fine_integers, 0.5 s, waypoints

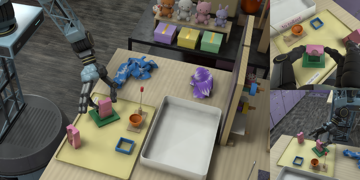R 651 -223 885, 49 -48 -73, -70 -71 0, 63, tips 0 -44 176, 30 105 172, 0 42 178, -30 105 172. Base. Camera 1040 -1297 2029, -17 71 -69, 97 25 2
65120,-22250,88519,24864,-10131,9815,6288,0,-4444,17595,3034,10544,17154,0,4174,17793,-3034,10547,17151,0,0,0

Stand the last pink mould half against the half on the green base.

64699,-21816,90042,24989,-10203,9761,7843,0,-5234,17592,3034,12227,15887,0,5013,17789,-3034,12230,15884,4,0,0
